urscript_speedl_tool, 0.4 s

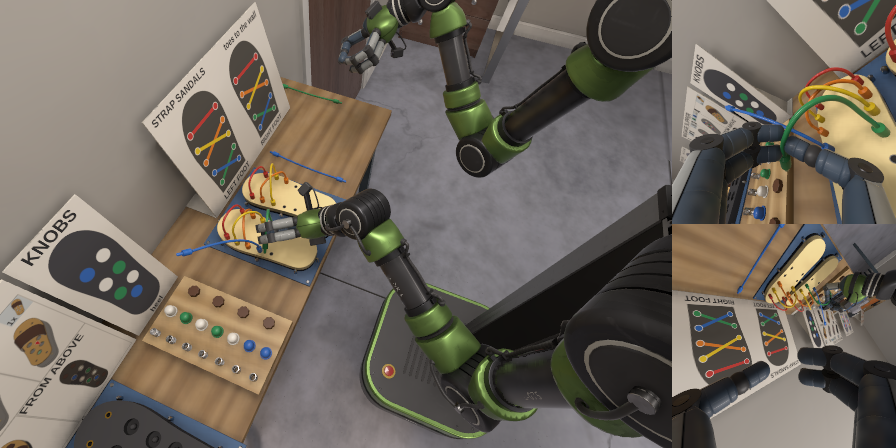R 32 507 690, -70 48 -53, 41 -35 -84, 26, tips 0 -22 130, 12 21 131, -12 21 130. L -136 650 338, -96 27 -8, 19 84 51, 0, tips 0 8 130, 12 -8 131, -12 -8 131. Base. Camera 1586, 3 87 49, 100 -3 0

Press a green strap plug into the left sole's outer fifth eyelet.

speedl(in_tool([0.000, 0.001, 0.000, 0.00, 0.00, 0.00]), a=5) # right
rq_move(201) # right
set_thumb([0.000, 0.000, 0.000]) # right
set_index([0.000, 0.000, 0.000]) # right
set_middle([0.000, 0.000, 0.000]) # right
speedl(in_tool([-0.029, 0.041, 0.014, -0.45, 0.35, -1.03]), a=5) # left
rq_move(254) # left
set_thumb([0.000, 0.000, 0.000]) # left
set_index([0.000, 0.000, 0.000]) # left
set_middle([0.000, 0.000, 0.000]) # left
set_base([0.000, 0.000, 0.000])
